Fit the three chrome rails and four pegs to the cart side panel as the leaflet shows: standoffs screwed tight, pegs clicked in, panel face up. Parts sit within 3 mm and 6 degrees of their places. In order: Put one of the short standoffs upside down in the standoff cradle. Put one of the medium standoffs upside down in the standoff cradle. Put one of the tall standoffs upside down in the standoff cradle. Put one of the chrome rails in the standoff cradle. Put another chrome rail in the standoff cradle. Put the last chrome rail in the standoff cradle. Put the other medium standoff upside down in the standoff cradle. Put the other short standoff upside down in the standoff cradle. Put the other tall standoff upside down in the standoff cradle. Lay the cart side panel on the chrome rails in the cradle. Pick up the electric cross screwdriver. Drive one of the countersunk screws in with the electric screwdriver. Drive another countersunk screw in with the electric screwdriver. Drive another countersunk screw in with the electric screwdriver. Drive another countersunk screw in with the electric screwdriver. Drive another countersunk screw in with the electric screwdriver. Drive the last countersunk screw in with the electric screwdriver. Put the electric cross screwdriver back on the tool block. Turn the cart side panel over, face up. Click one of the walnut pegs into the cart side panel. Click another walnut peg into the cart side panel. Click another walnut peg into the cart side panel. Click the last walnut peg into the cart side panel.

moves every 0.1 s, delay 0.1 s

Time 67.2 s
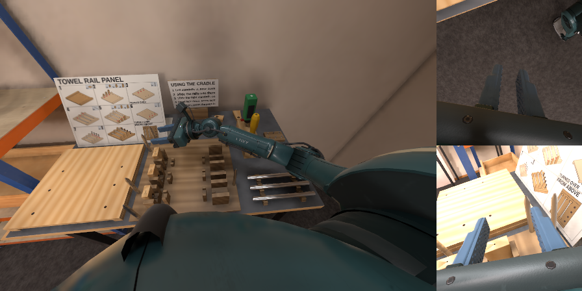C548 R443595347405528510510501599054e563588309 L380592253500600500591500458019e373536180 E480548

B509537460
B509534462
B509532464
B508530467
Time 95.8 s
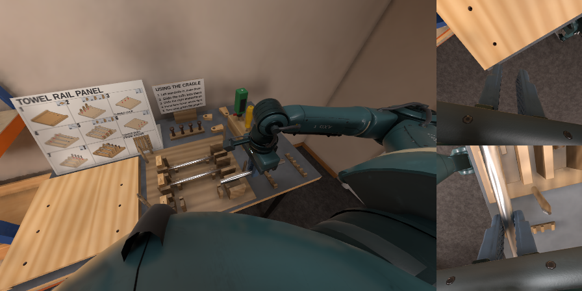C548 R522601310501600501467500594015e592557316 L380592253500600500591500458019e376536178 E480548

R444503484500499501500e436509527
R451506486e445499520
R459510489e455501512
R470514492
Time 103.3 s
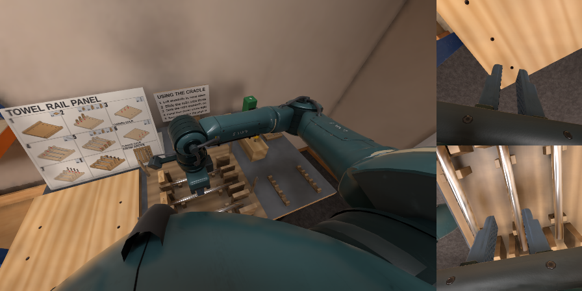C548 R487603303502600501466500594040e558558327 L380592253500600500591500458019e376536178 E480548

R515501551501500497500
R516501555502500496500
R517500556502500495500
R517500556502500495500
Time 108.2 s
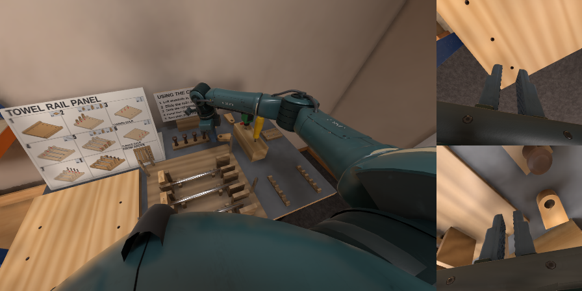C548 R496617362519598496523499597003e551557328 L380592253500600500591500458019e376536178 E480548

hold
R501500501500500500540
R509500507500496499540
R518499516500491498540
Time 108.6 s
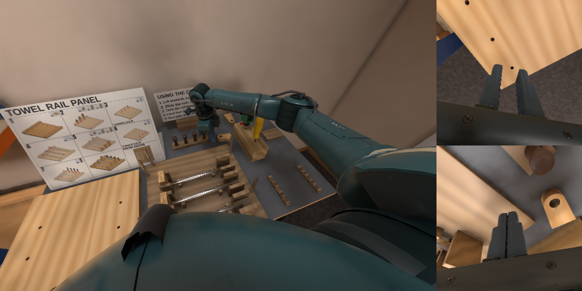C548 R497617363519598496522500598009e551557328 L380592253500600500591500458019e376536178 E480548

R526500525500485497540
R531501530500481496538
R529502527499483496500
R523504521499488497500
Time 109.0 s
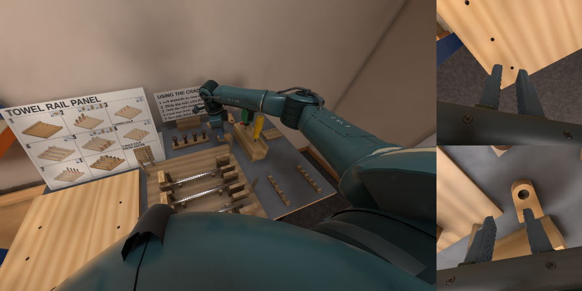C548 R509617374524597501498500600045e554555328 L380592253500600500591500458019e376536178 E480548

R516508514500493498500
R510511509
R505509504
hold
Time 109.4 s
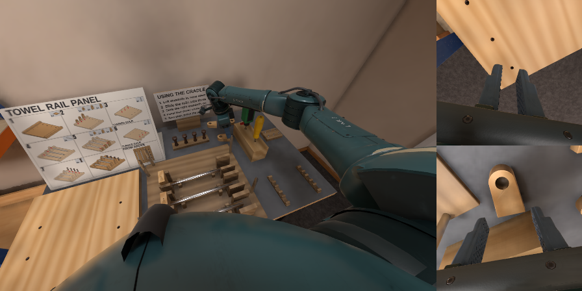C548 R514621379526597502492500600056e554555328 L380592253500600500591500458019e376536178 E480548

hold
hold
R499508500500499500500
R499517500
R499520500
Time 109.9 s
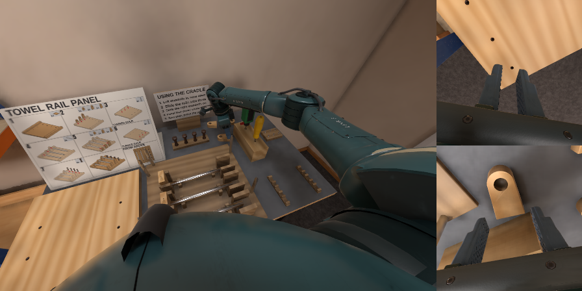C548 R513623379526597502491500600056e554557328 L380592253500600500591500458019e376536178 E480548

R499517500
R499510500
R500504500
hold
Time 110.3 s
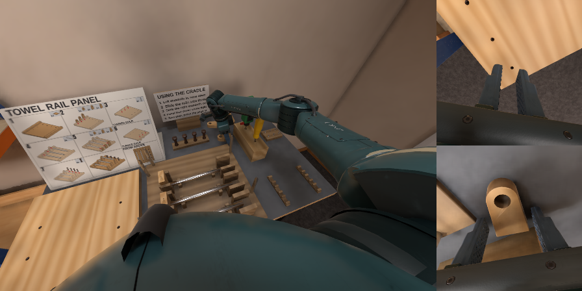C548 R513629379526597502492500600056e552559327 L380592253500600500591500458019e376536178 E480548

R500500500500500500460
R500500500500500500460
R500499500500500500460
R500500500500500500460
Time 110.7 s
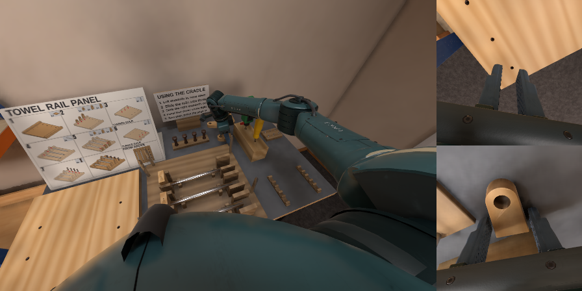C548 R513629379526597502491500600041e552559327 L380592253500600500591500458019e376536178 E480548

R500500500500500500490
R500500500500500500490
R500500500500500500490
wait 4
R499488499
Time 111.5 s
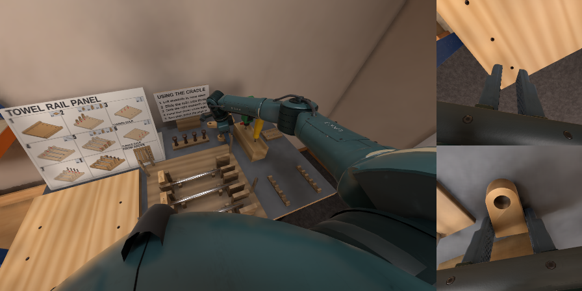C548 R513629379526597502491500600040e552559327 L380592253500600500591500458019e376536178 E480548

R496477496500501500500
R488475488501507501500
R480482478500514502500
R472489470500525503500
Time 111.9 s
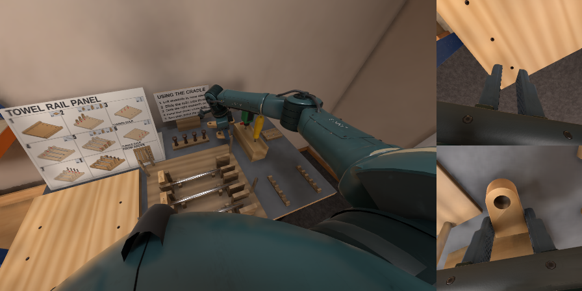C548 R510621375525597501498499600040e554556328 L380592253500600500591500458019e376536178 E480548

R466495465500534503500
R465499463500538502500
R466500464500539502500
R467500465499539501500
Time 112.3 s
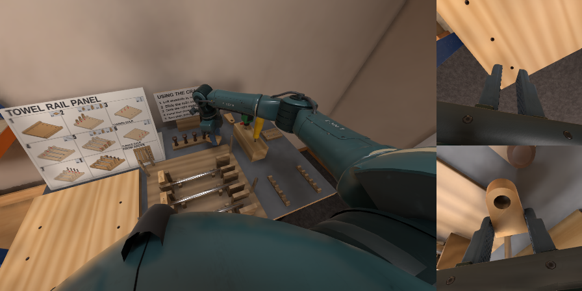C548 R496619360519598491545499589040e549559327 L380592253500600500591500458019e376536178 E480548

R467500465498539500500
R466501464497537499500
R466503464497534498500
R473508470498524498500
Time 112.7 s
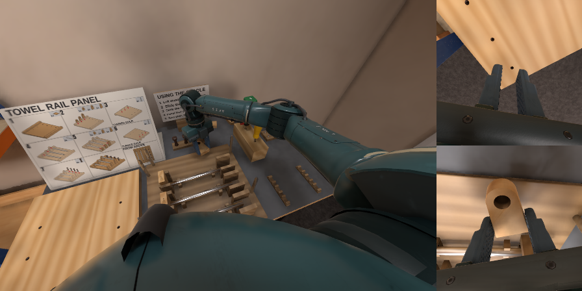C548 R482619345512597479585501552040e542564325 L380592253500600500591500458019e376536178 E480548

R480512479499514498500
R489517489499507499500
R494519495
R499513498
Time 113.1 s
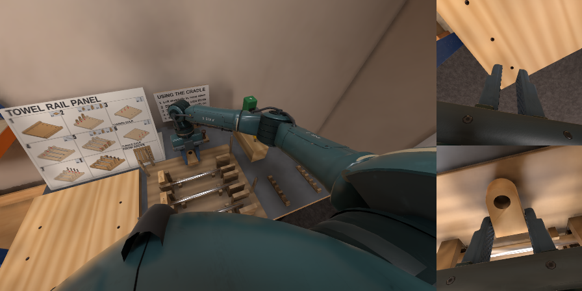C548 R474625338510596475594500535040e538568322 L380592253500600500591500458019e376536178 E480548

R500505499
hold
hold
R500500500
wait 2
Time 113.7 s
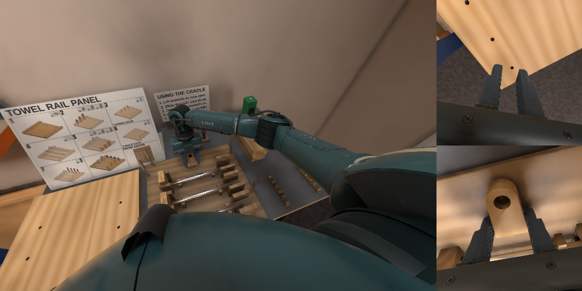C548 R474627337510596475594500535040e538568322 L380592253500600500591500458019e376536178 E480548

hold
R500500500500500500516
hold
hold
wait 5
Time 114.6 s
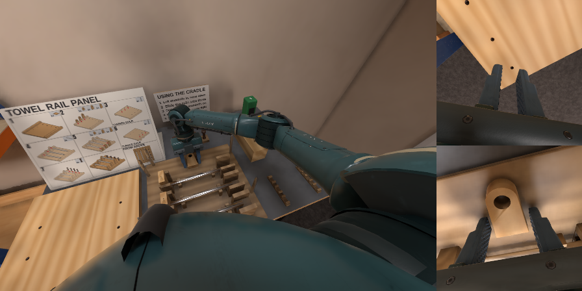C548 R474627337510596475594500535056e538568322 L380592253500600500591500458019e376536178 E480548

R500498501
R500492502
R499487502
R499486502
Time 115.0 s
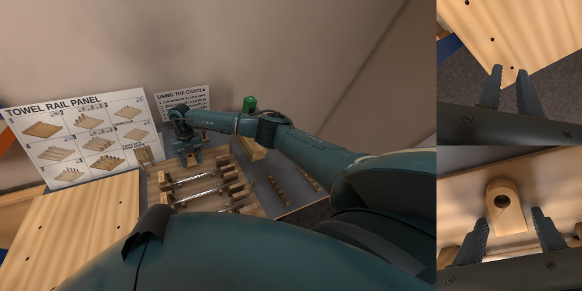C548 R474625338509596475594500535056e538567323 L380592253500600500591500458019e376536178 E480548

R500484501
R500477501
R500471501
R500471500
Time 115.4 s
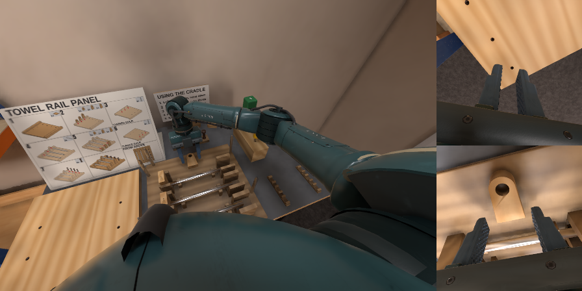C548 R474617338509596475594500535056e539563324 L380592253500600500591500458019e376536178 E480548

R500477500
R500487500
hold
hold
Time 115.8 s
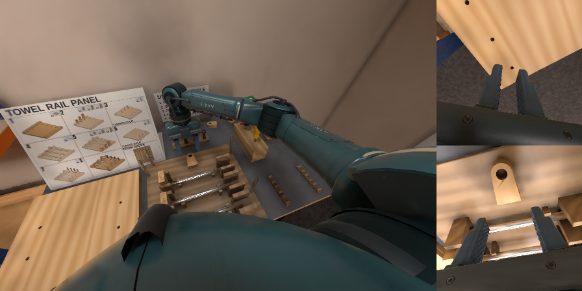C548 R474608338509596475594500535056e539560325 L380592253500600500591500458019e376536178 E480548

hold
B498501498
B490507488
B479515474
B467524460
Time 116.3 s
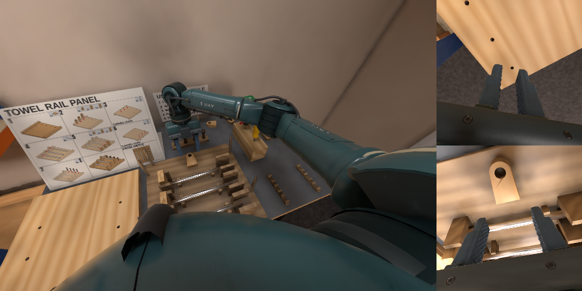C548 R474609338509596475594500535056e540560322 L380592253500600499591500458019e375536177 E480548

B459529451
B455532446
B456532447
B461529452
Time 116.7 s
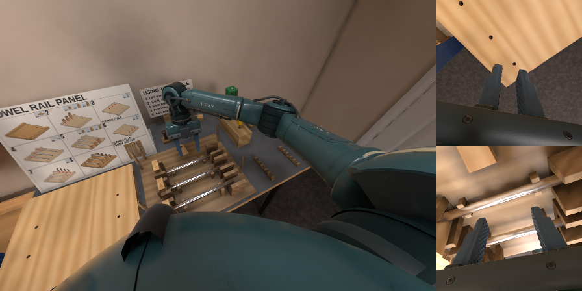C548 R474609338509596475594500535056e540560322 L380592253500600500591500458019e375536178 E480548

B469522463
B481513477
B493505491
R500501501500500500500
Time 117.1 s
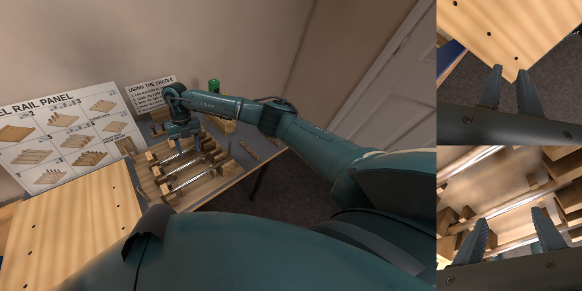C548 R474608338509597476594500535056e539560326 L380592253500600500591500458019e376536179 E480548

R500501501
hold
hold
hold
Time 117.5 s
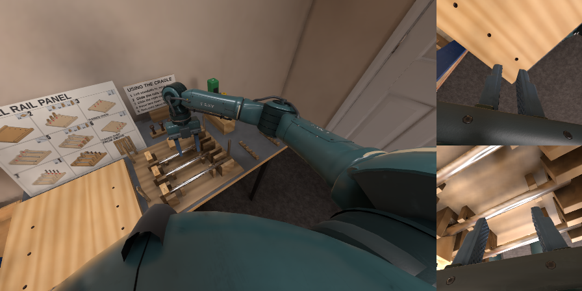C548 R474609338509597476594500535056e539560326 L380592253500600500591500458019e376536178 E480548

R490503511515503502504
R481506523530505504500
R477505527538503508500
R476504527539499511500
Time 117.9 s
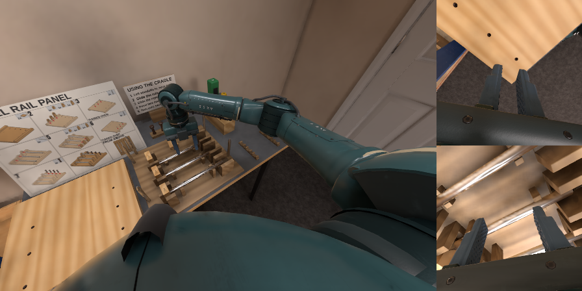C548 R469610344505600503595494530060e539559326 L380592253500600500591500458019e376536178 E480548

R475503527538492515500
R473502526535486518500
R471504524528480518500
R471507522521477515500
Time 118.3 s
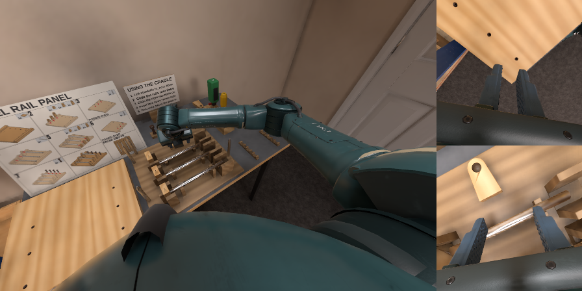C548 R458612356480583552592497540060e544561326 L380592253500600500591500458019e376536178 E480548

R478512516512482509500
R487514511505491505500
R494510505502496502500
R498504502
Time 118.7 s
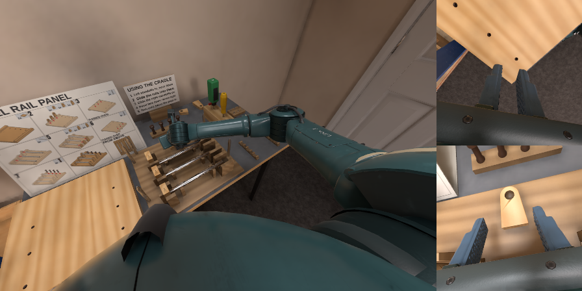C548 R449616362459571557581500558060e546565325 L380592253500600500591500458019e376536178 E480548

R500501500500500500500
hold
R500502500
R501511502500501500500
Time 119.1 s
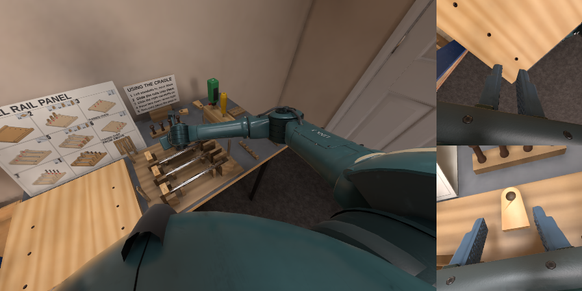C548 R449617362459571557581500559060e546565325 L380592253500600500591500458019e376536178 E480548

R502520504500503500500
R501523503
R500519501
R500511500
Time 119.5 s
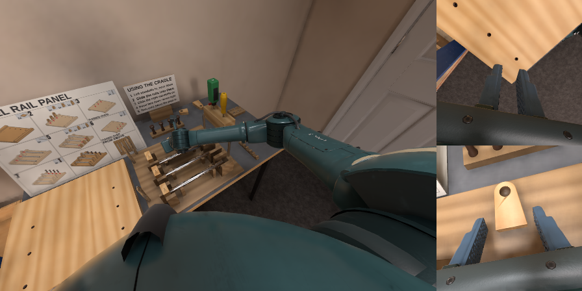C548 R450625363460571558583500556060e544570323 L380592253500600500591500458019e376536178 E480548

R501504500
hold
R500500500500500500460
R500500500500500500460
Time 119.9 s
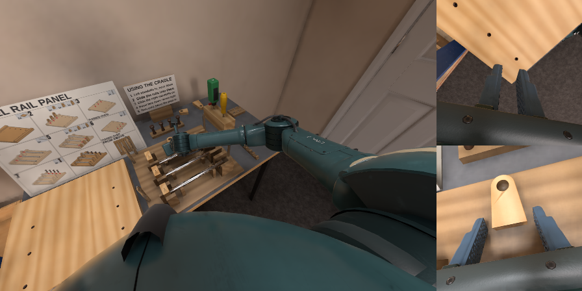C548 R450626363460571559583500556059e544570322 L380592253500600500591500458019e376536178 E480548

R500500500500500500460
R500500500500500500460
R500500500500500500490
R500500500500500500490
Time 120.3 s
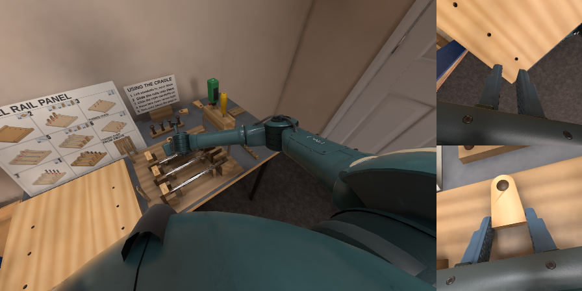C548 R450626363460571559583500556041e544570322 L380592253500600500591500458019e376536178 E480548

R500500500500500500490
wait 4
R501488499
R502475498500498499500
R504469495504487493500e511475511
R505471491508475487500e514467513
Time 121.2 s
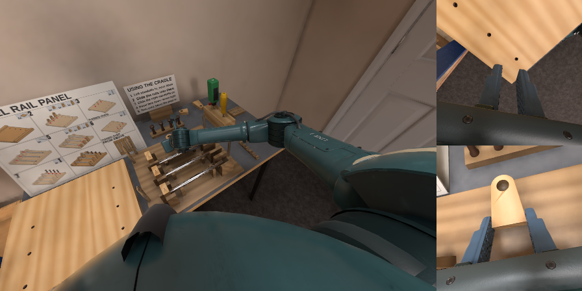C548 R451618362459571557578495562041e547565325 L380592253500600500591500458019e376536178 E480548

R507474489511469483500
R508476488512468481500
R511476488514470478500
R513475487515473475500
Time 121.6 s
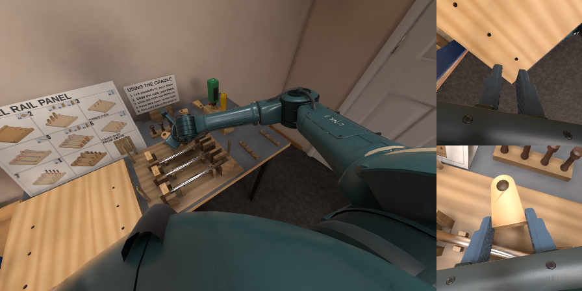C548 R454607357455574550538465586041e552550329 L380592253500600500591500458019e376536178 E480548

R516474486513481469500
R519472486510489464500
R521473486505495460500
R523476486500498459500
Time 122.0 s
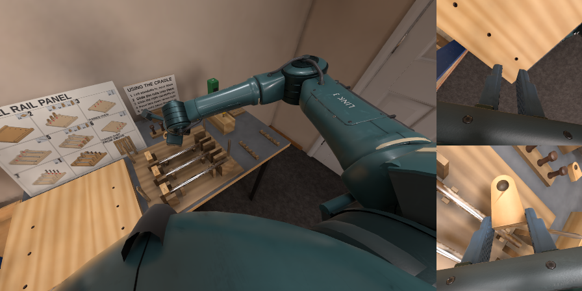C548 R462596351483583554497445583041e543533329 L380592253500600500591500458019e376536178 E480548

R524479486496497459500
R524481486493495459500
R526486487490492460500
R529493489489490462500e472487488
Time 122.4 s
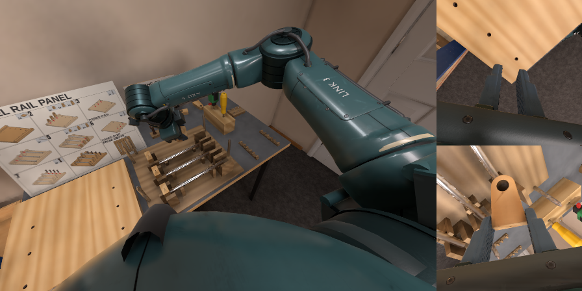C548 R472588345529583547462465586041e529524325 L380592253500600500591500458019e376536178 E480548

R530503492488489464500e474490488
R527511496489489468500e475494488
R520518499492493480500e485500493
R513519502
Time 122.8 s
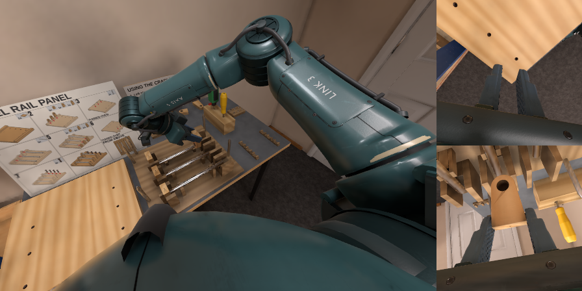C548 R483592343557571541442500581041e520521321 L380592253500600500591500458019e376536178 E480548

R506513501
hold
hold
hold
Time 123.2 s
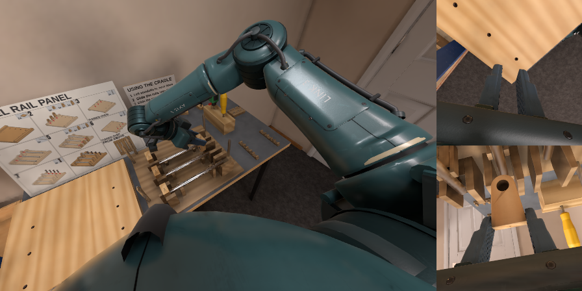C548 R485595343558571541442501581041e520522321 L380592253500600500591500458019e376536178 E480548

R508503506
R517506512
R522509515501501500500
R521511514
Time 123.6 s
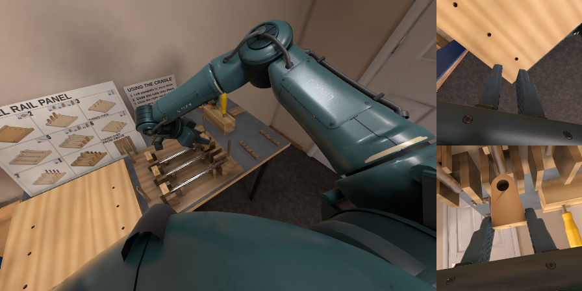C548 R490597347558571541442500581041e524523323 L380592253500600500591500458019e376536178 E480548

R517514512500501500500
R513517509
R507519505
R503518501
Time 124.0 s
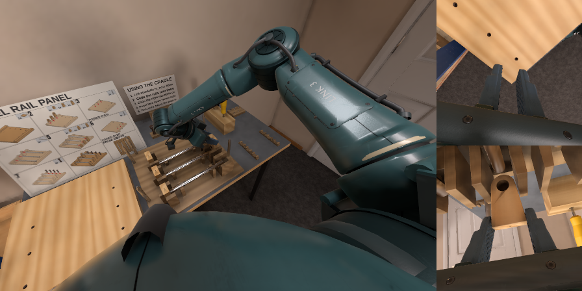C548 R496604351558571540443500582041e528526325 L380592253500600500591500458019e376536178 E480548

R501515500
R500511500
R499507500
hold
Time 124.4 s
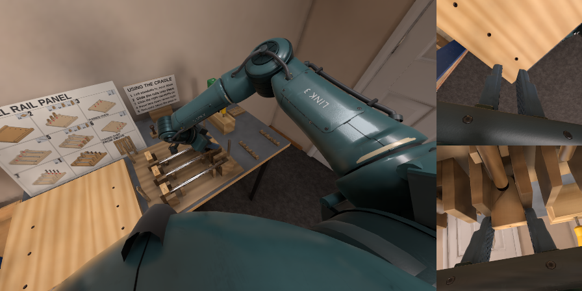C548 R496609351559570541443500582041e527529325 L380592253500600500591500458019e376536178 E480548

hold
R499501499
R498500499
R497500498
R495500497
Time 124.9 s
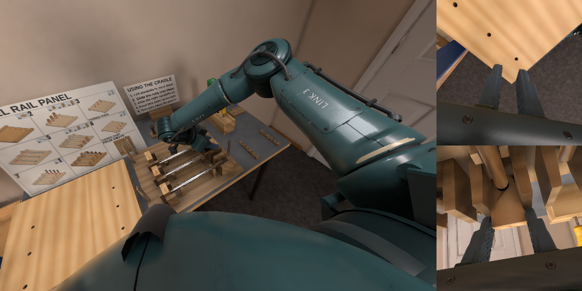C548 R496609351558570541443500582041e526529325 L380592253500600500591500458019e376536178 E480548

R494500496
R493500495
R494500496
R495500497
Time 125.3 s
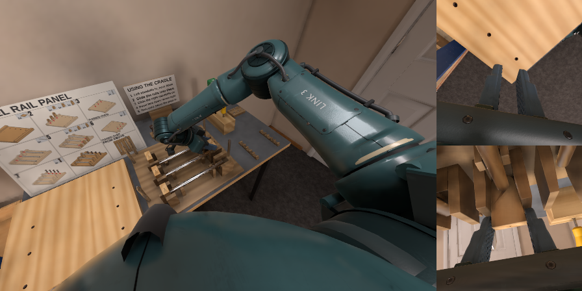C548 R493609349558570541443500582041e524530324 L380592253500600500591500458019e376536178 E480548

R497500498
hold
hold
hold
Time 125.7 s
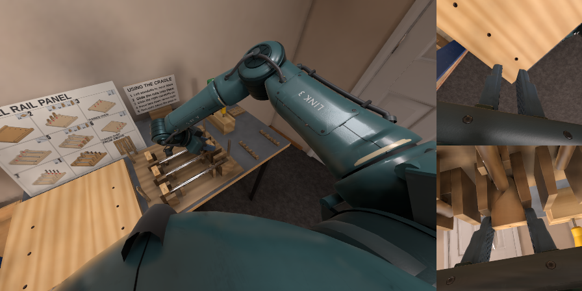C548 R493608349559570541443500582041e523530324 L380592253500600500591500458019e376536178 E480548

R499500499500500501514
R500500499500500500510
R500500500
hold
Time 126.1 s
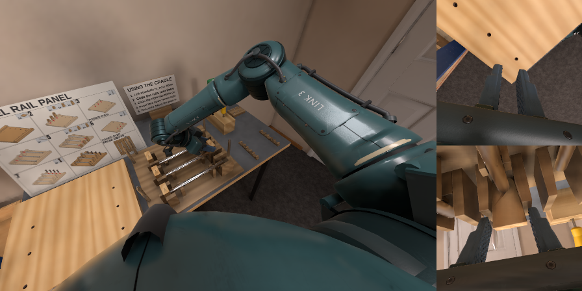C548 R493608348559570541443500582051e523530324 L380592253500600500591500458019e376536178 E480548

R500499500
R496492497
R493485495
R491482494
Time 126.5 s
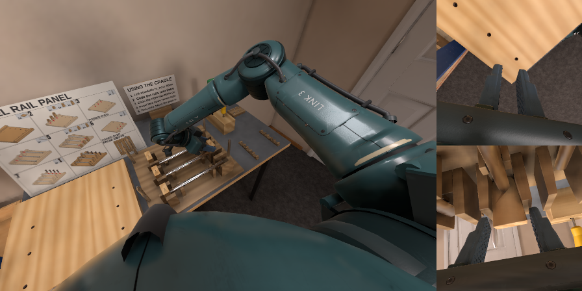C548 R491606348558570541443500582051e523528323 L380592253500600500591500458019e376536178 E480548

R492483495
R495484497
R499484499
R500485500
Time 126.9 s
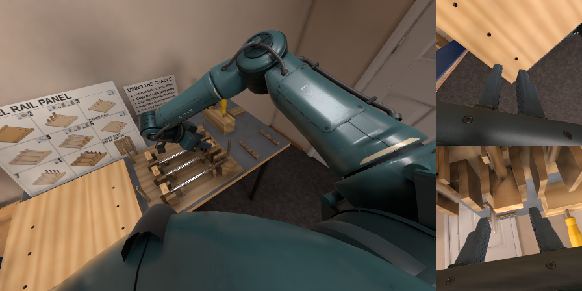C548 R489599346558570541443500582051e523524323 L380592253500600500591500458019e376536178 E480548

R500487500
R500492500
hold
hold
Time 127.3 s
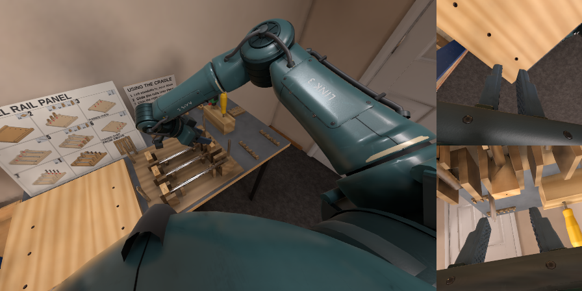C548 R489595346558570541443500582051e523522323 L380592253500600500591500458019e376536178 E480548

hold
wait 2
B500498502
B500495506
B500492511
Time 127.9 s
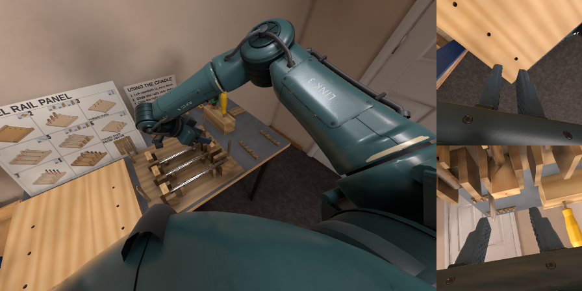C548 R489595346559570541443500582051e523522322 L380592253500600500591500458019e376536178 E480548

B500489516
B499486520
B499483524
B499480528
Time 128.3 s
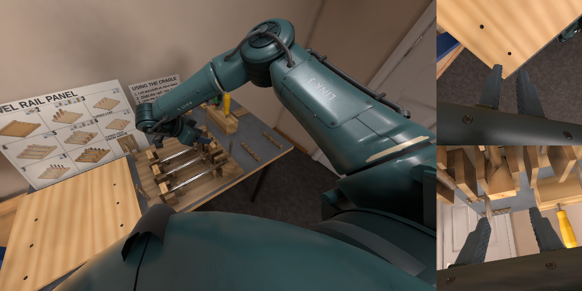C548 R489595346559570541443500582051e523522323 L380592253500600500591500458019e376536178 E480548

B499477532
B499475536
B499472539
B499470542
